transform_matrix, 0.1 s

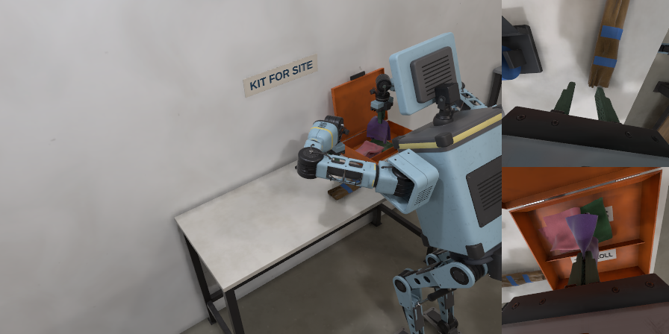R 586 -172 182, -1 0 -100, 5 -100 -1, 3. L 484 221 148, 1 1 -100, -100 8 -1, 37. Base. Camera -707 1183 1213, 75 -34 -56, -49 -86 -13
right matrix: 0.999 0.048 -0.007 0.586 0.048 -0.999 0.005 -0.172 -0.007 -0.005 -1.000 0.182; gripper: 0.003
left matrix: -0.077 -0.997 0.006 0.484 -0.997 0.077 0.012 0.221 -0.012 -0.005 -1.000 0.148; gripper: 0.037
base: 0.000 0.000 0.000

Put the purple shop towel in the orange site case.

right matrix: 0.999 0.050 -0.004 0.592 0.050 -0.999 0.004 -0.176 -0.004 -0.004 -1.000 0.162; gripper: 0.000
